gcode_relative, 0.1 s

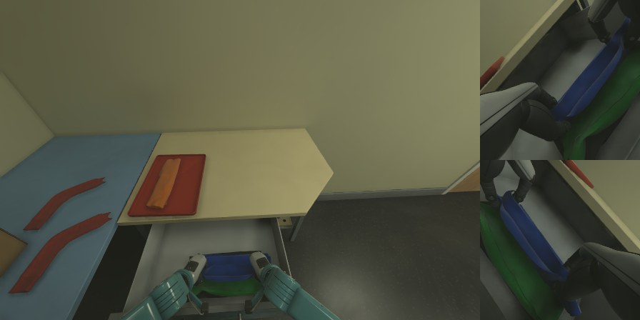R 349 -60 677, -4 -1 -100, 96 28 -4, 0, tips 14 40 123, 17 55 125, 4 54 125. L 342 136 679, -1 0 -100, -98 18 1, 1, tips 17 -38 124, 21 -54 125, 4 -54 125. Base. Head 0 41. Camera 146 0 1388, 75 0 -66, 0 -100 0

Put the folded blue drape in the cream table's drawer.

T1 G91 G1 X-0.8 Y0.1 Z-0.8 A-0.1 B0.2 C0.1 S0.0
T2 G91 G1 X-0.9 Y-0.3 Z-0.7 A0.1 B0.1 C0.0 S0.0
